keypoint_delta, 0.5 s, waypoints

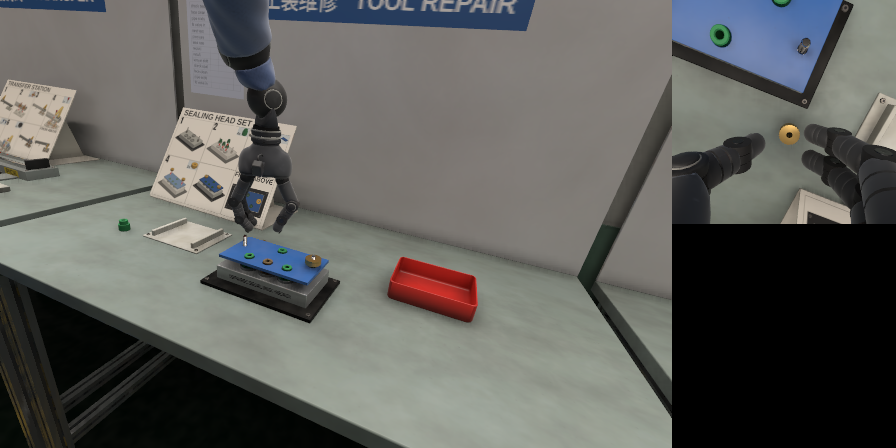R -132 281 662, 0 100 1, -100 0 6, 40, tips 0 -32 176, 15 31 178, -15 31 178. Base. Camera 351, 4 37 93, 99 -11 0

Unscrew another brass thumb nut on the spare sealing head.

R564461422495501536503501464t500499500i500500500m500500500 B500500500
